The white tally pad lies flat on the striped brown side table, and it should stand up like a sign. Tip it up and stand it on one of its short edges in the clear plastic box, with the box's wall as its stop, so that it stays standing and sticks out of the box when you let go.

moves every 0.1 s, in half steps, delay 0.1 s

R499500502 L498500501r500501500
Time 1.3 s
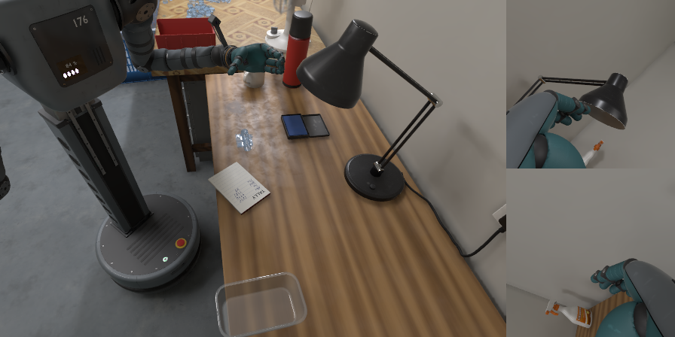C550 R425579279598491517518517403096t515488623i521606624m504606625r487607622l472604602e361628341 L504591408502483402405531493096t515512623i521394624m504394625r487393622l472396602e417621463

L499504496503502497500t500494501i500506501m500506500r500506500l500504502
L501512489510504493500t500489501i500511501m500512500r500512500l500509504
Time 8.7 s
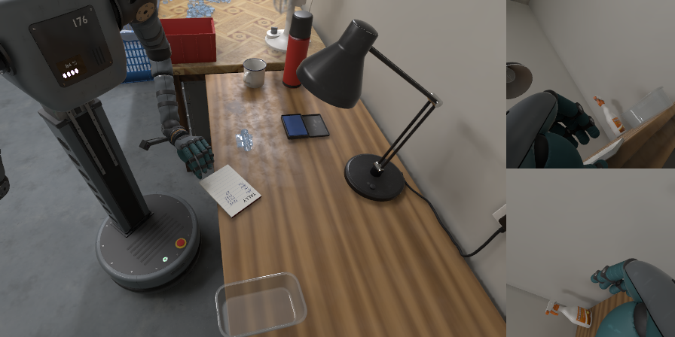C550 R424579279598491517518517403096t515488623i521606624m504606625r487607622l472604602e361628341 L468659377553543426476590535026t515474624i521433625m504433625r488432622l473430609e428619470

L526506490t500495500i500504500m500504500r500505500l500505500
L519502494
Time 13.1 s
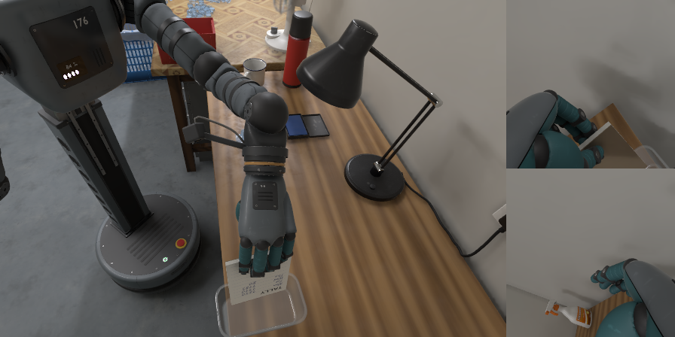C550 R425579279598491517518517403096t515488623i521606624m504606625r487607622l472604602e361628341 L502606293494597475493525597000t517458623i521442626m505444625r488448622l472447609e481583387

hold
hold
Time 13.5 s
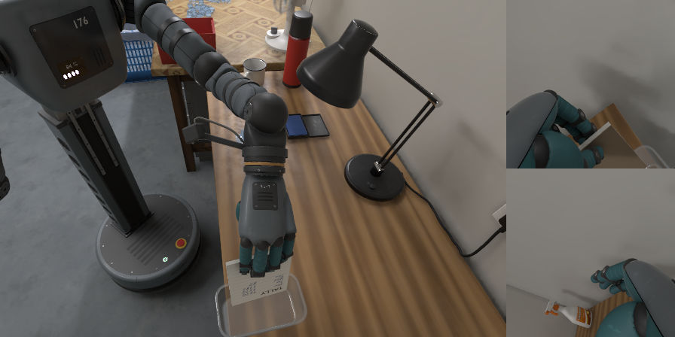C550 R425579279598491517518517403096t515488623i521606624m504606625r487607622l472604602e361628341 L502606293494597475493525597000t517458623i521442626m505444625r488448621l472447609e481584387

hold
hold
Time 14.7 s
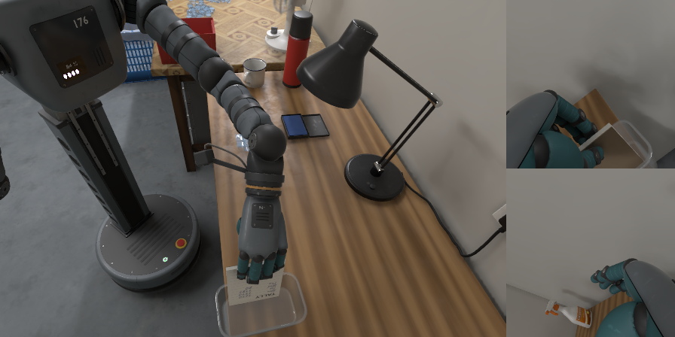C550 R425579279598491517518517403096t515488623i521606624m504606625r487607622l472604602e361628341 L501625297491597478497522598000t516459623i521443626m505444625r488447622l472447609e482590392

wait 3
Lt497469483m499510494r501507497
L499496502
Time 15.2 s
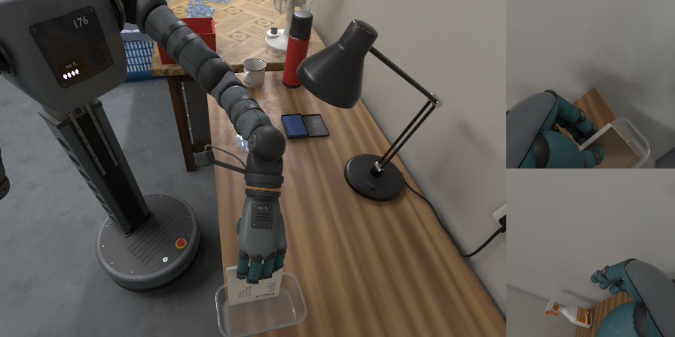C550 R425579279598491517518517403096t515488623i521606624m504606625r487607622l472604602e361628341 L501625298491597478497522598000t516459623i521443626m505444625r488447622l472447609e482590393

hold
hold
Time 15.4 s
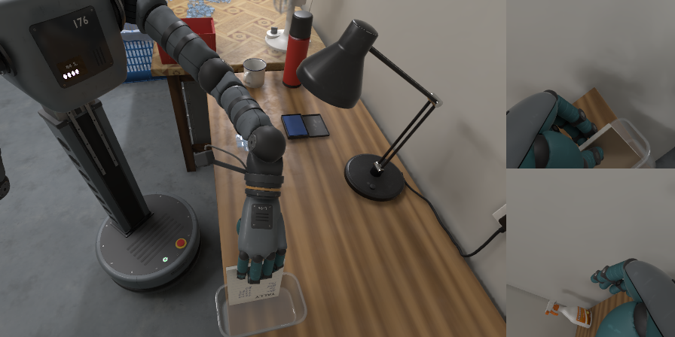C550 R425579279598491517518517403096t515488623i521606624m504606625r487607622l472604602e361628341 L501625298491597478497522598000t516459623i521443626m503445624r487447622l472447609e482590393

L497498505m502509495
hold
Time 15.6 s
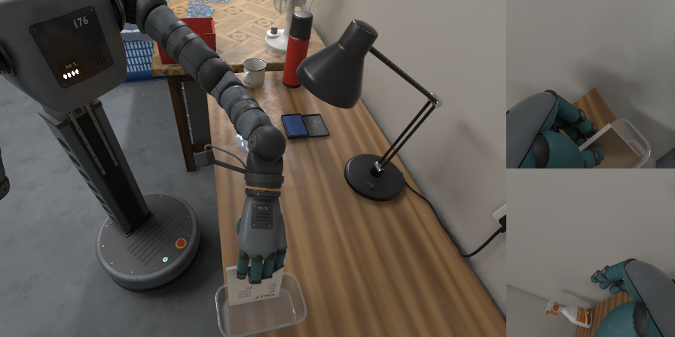C550 R425579279598491517518517403096t515488623i521606624m504606625r487607622l472604602e361628341 L501625297491597478497522598000t516459623i521443626m503445624r487448622l472447609e482590393

L498502509502498499500
L496510516504492499500
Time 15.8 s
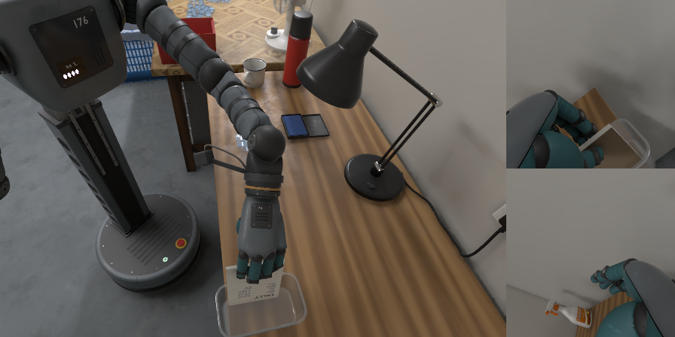C550 R425579279598491517518517403096t515488623i521606624m504606625r487607622l472604602e361628341 L501625298491597478497522598000t516459623i521443626m505445624r487447622l472447609e482590393

L494514516504492499500
L497510511
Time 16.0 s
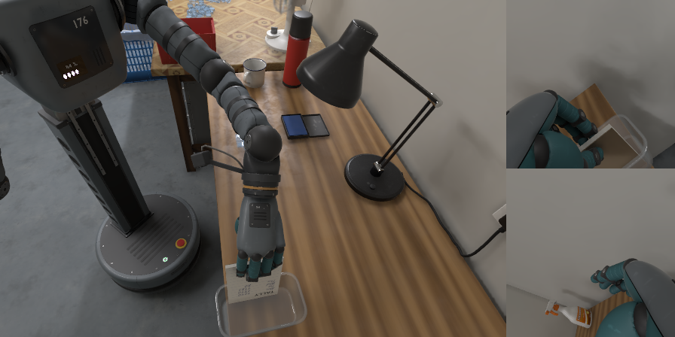C550 R425579279598491517518517403096t515488623i521606624m504606625r487607622l472604602e361628341 L500627299492598480494520598000t516459623i521443626m505445624r487447622l472447609e482591394

L497506505t498483493i499517493m500505498r501504498
L499500502t500499500i500499500m500500501r500501500
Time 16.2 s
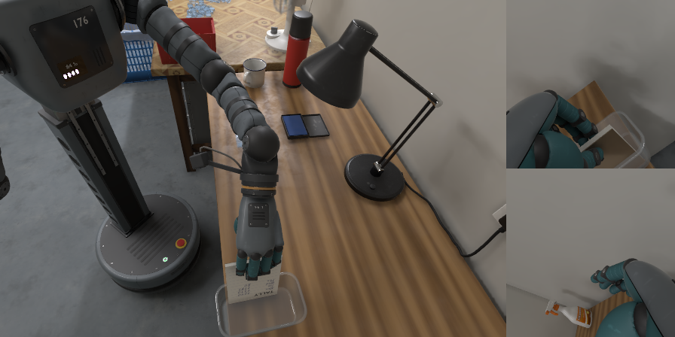C550 R425579279598491517518517403096t515488623i521606624m504606625r487607622l472604602e361628341 L500628300492598480493520598000t516460623i521443626m505445624r487447622l472447609e482592395

Lt500501500m500499500r500499500l500499500
Li499498500m500498500r500498500l500498500
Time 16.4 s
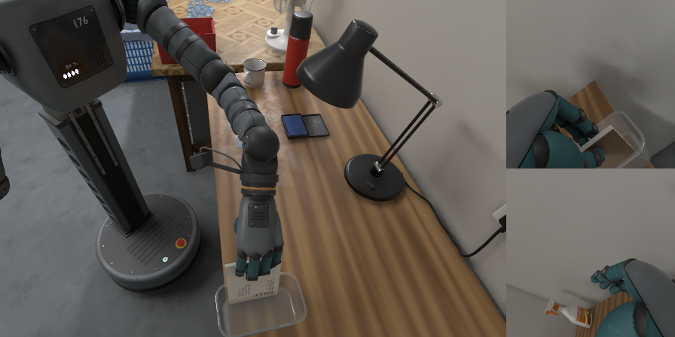C550 R424579279598491517518517403096t515488623i521606624m504606625r487607622l472604602e361628341 L500628300492598480493520598003t516461624i522442626m505444625r487447622l472447609e482592395

Lt499501499i500498500m500498499r500498499l500497500
Lt499502499i500498499m500497499r500497500l500496500
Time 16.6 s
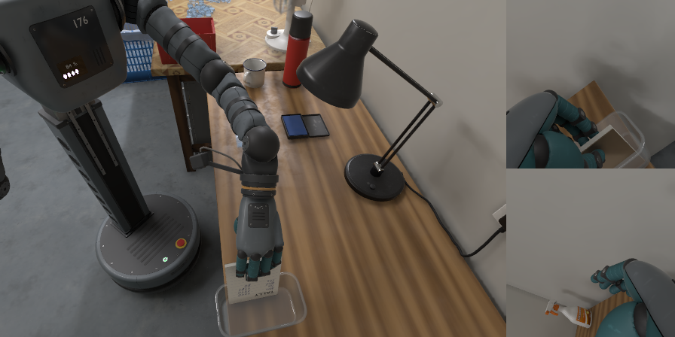C550 R425579279598491517518517403096t515488623i521606624m504606625r487607622l472604602e361628341 L500628300492598480494520598005t516462624i521441626m505443625r487445622l472446609e482592395

Lt499510500i500492499m500491500r500492499l500491500
Lt499515501i500488500m500486501r500487500l499484500
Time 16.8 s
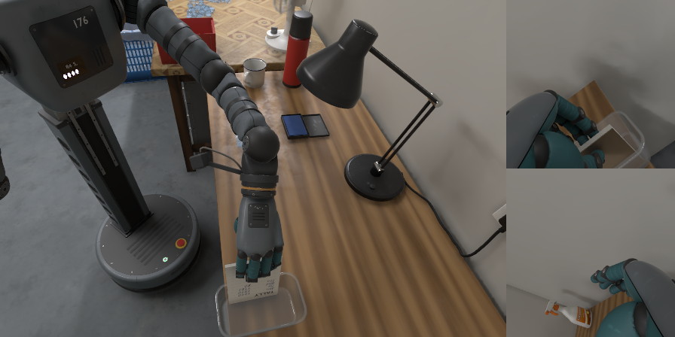C550 R425579279598491517518517403096t515488623i521606624m504606625r487607622l472604602e361628341 L500628300492598480494520598008t516463623i521440625m505441624r487444622l472443609e482592395

L499494504t500518501i500484500m499483501r500484500l500482500
L497490505t500518501i500485500m499483501r500482500l499483501
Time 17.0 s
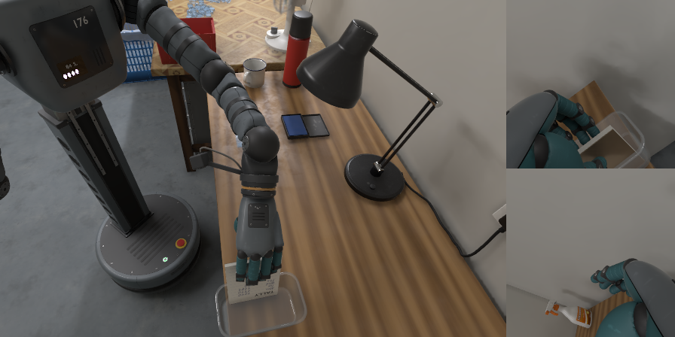C550 R425579279598491517518517403096t515488623i521606624m504606625r487607622l472604602e361628341 L500628300492598480494520598027t515473624i521431626m505431625r487435622l472433609e482592395

L496480507m499490500r500485500l501486500
L495468510
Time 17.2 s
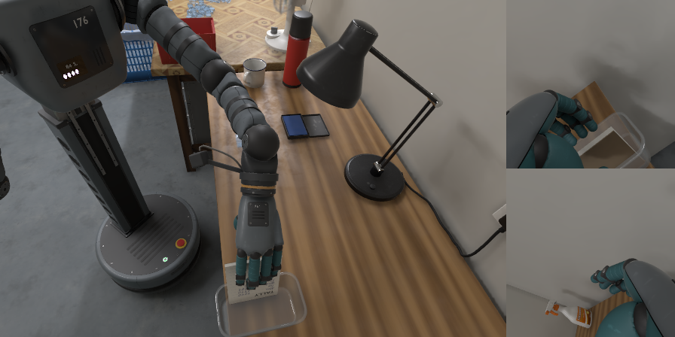C550 R425579279598491517518517403096t515488623i521606624m504606625r487607622l472604602e361628341 L500626300492598480494520598048t515484624i521421625m504421626r487424622l471422610e483592395

L490450515
L483432522
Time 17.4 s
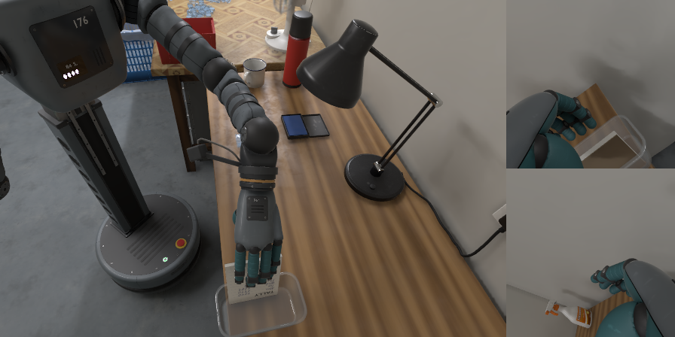C550 R425579279598491517518517403096t515488623i521606624m504606625r487607622l472604602e361628341 L499622301492598480493520598054t515488624i521419625m504419625r487418622l472416610e483592396

L479422529
L477422536
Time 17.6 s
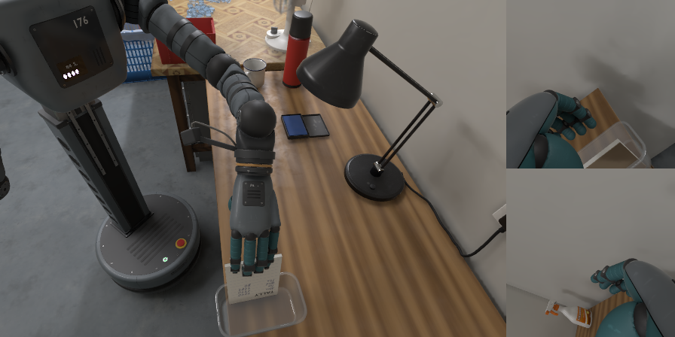C550 R425579279598491517518517403096t515488623i521606624m504606625r487607622l472604602e361628341 L497614303492598480493520598055t515488624i521419625m504418625r487417622l472416610e485590398

L476424540
L475428543
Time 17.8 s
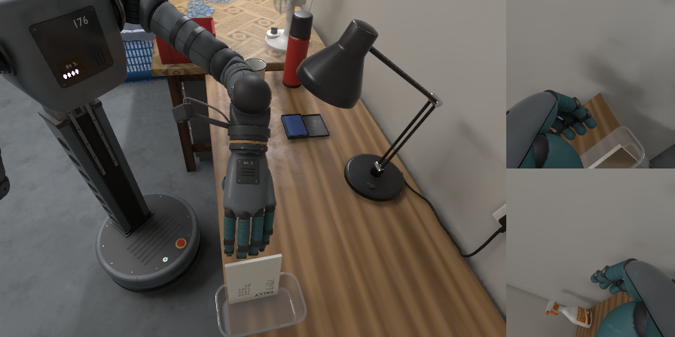C550 R424579279598491517518517403096t515488623i521606624m504606625r487607622l472604602e361628341 L495606307493598480493520598055t515488624i521419625m504418625r487417622l472416610e488588401

L476438540
L481452533
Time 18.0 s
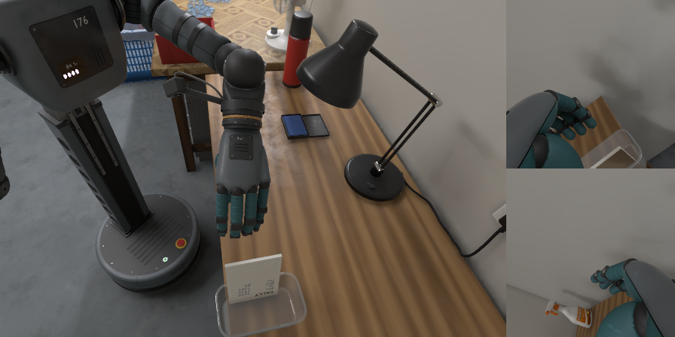C550 R425579279598491517518517403096t515488623i521606624m504606625r487607622l472604602e361628341 L492598311493598479493520598055t515488624i521419625m504418625r487417622l472416610e490586403

L487470520
L495488510
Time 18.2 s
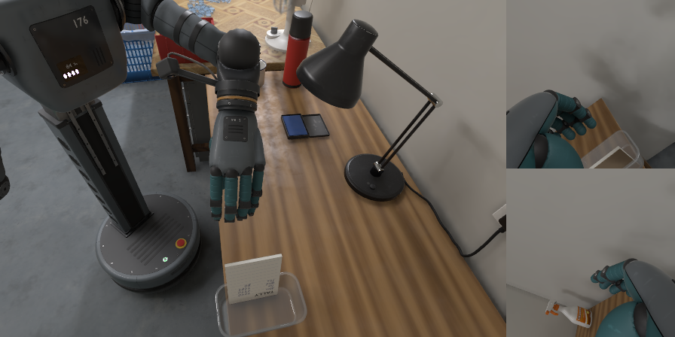C550 R425579279598491517518517403096t515488623i521606624m504606625r487607622l472604602e361628341 L490593314493598479493520598055t515488624i521419625m504418625r487417622l472416610e491585405

L499498504
hold
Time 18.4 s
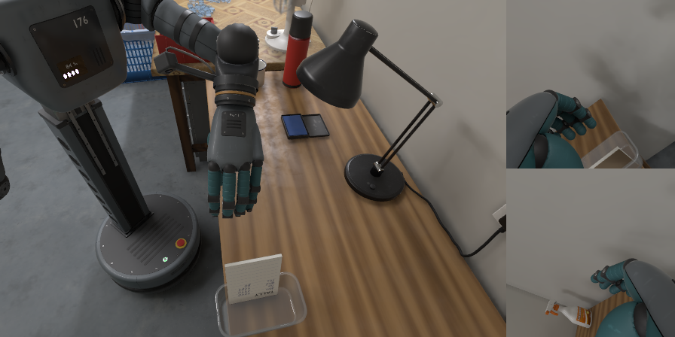C550 R424579279598491517518517403096t515488623i521606624m504606625r487607622l472604602e361628341 L490593315492598480493520598055t515488624i521419625m504418625r487417622l472416610e491584405

hold
hold
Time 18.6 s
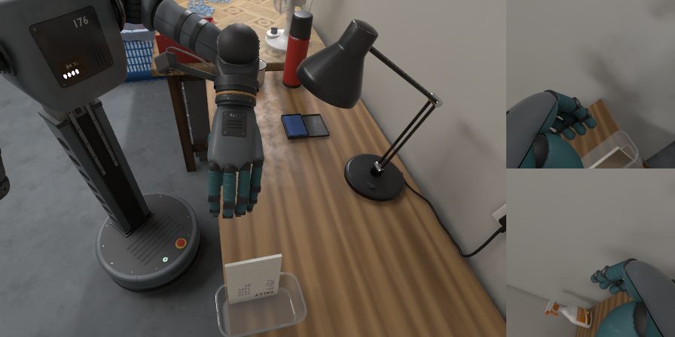C550 R425579279598491517518517403096t515488623i521606624m504606625r487607622l472604602e361628341 L490593315492598480493520598055t515488624i521419625m504418625r487417622l472416610e491584405

hold
hold
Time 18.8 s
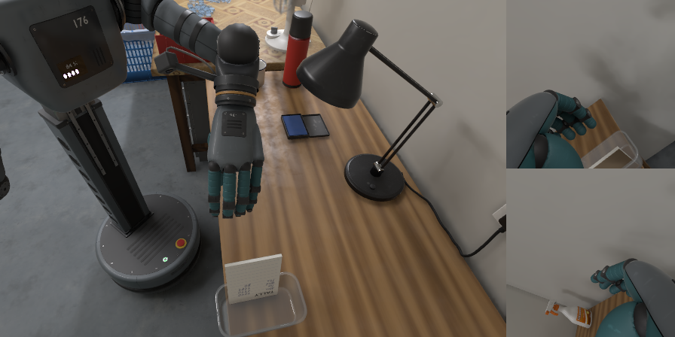C550 R425579279598491517518517403096t515488623i521606624m504606625r487607622l472604602e361628341 L490593315492598480493520598055t515488624i521419625m504418625r487417622l472416610e491584405

hold
hold
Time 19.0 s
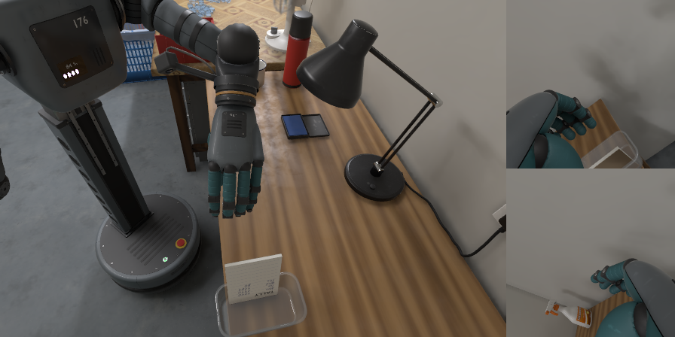C550 R425579279598491517518517403096t515488623i521606624m504606625r487607622l472604602e361628341 L490593315492598480494520598055t515488624i521419625m504418625r487417622l472416610e491584405

hold
hold
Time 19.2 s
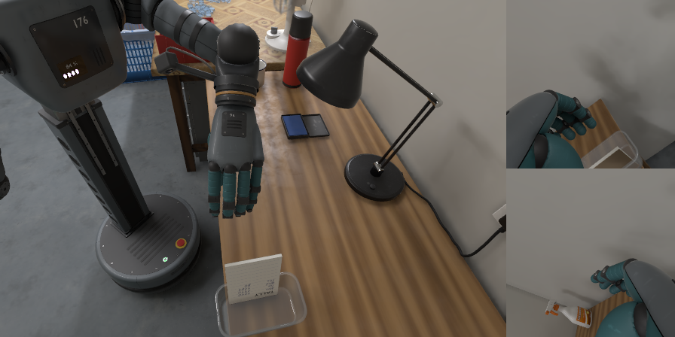C550 R425579279598491517518517403096t515488623i521606624m504606625r487607622l472604602e361628341 L490593315492598480494520598055t515488624i521419625m504418625r487417622l472416610e491584405

done
